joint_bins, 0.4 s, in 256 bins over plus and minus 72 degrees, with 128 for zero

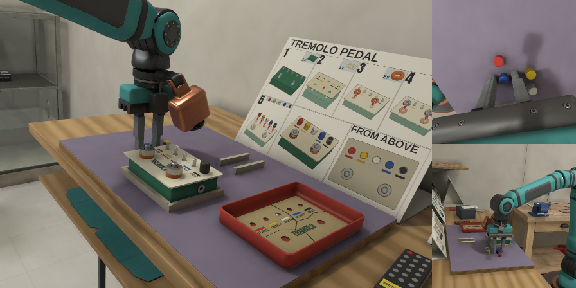R joints -27 6 101 0 73 109, 633 298 37, 0 0 -100, 99 14 0, 28. Camera 354 -377 312, 52 78 -34, 85 -52 11

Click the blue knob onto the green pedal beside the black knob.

128 128 128 128 128 128 65
